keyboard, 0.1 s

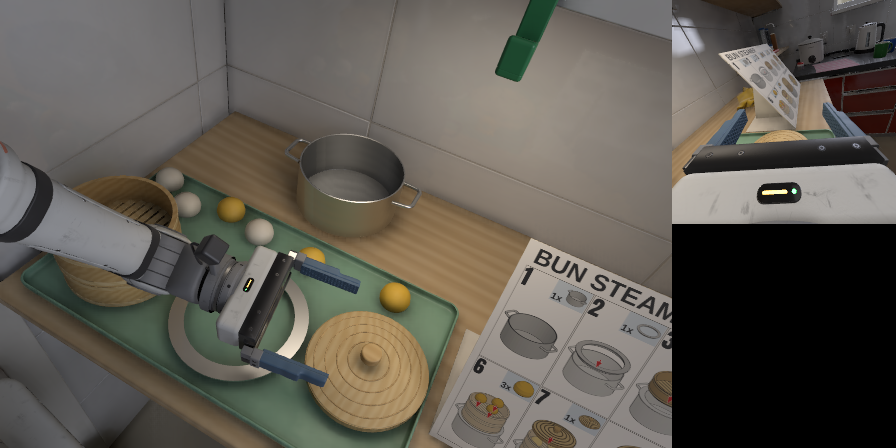R 58 461 280, 95 7 -30, -30 13 -94, 110. Camera 1432, 9 72 69, 99 -13 0

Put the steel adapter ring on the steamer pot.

> f5
